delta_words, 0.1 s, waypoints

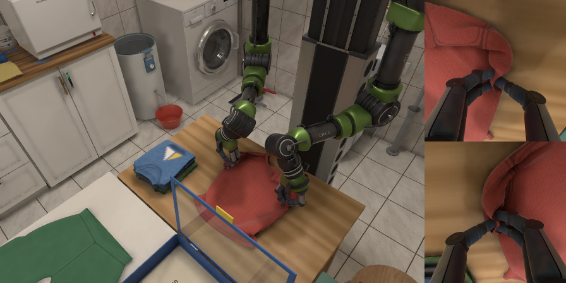R 13 888 793, 4 100 -4, 73 -5 -69, 0, tips 0 -6 141, 12 8 144, -12 8 144. L 209 888 604, -4 100 4, 73 5 -68, 0, tips 0 8 141, 12 -9 144, -12 -9 144. Base. Camera 909, -4 70 71, 100 5 0

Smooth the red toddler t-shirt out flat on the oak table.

R left 3 up 8 away 5 tipnear 2 tipright 2t500520489i500483492m500483492 L right 4 up 9 near 2 tipaway 2 tipleft 3t500479488i500518492m500518492 B500500500
